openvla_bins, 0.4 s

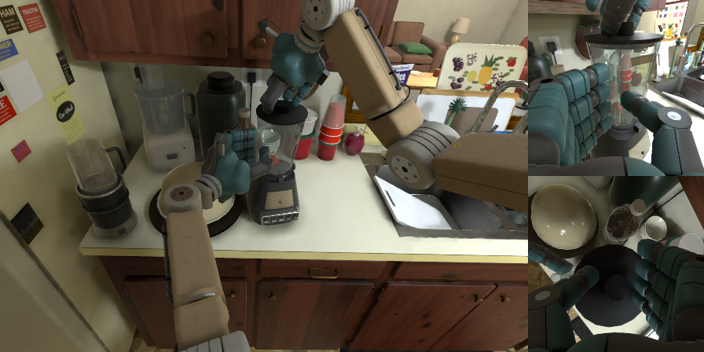R 35 -206 729, -30 39 87, 55 -67 49, 52, tips 0 -39 179, 43 39 184, 14 39 184, -14 39 184, -43 39 184. L -21 -67 734, 52 -49 70, 85 36 -38, 11, tips 0 20 180, 43 -18 183, 14 -18 183, -14 -18 183, -43 -18 183. Camera 699, 5 -78 -62

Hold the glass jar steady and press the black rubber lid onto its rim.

128 137 134 125 129 127 96 128 126 129 128 128 128 128 128 128 128 128 128 128 128 128 128 128 127 128 128 128 0 128 128 128 128 128 128 128 128 128 128 128 128 128 128 128
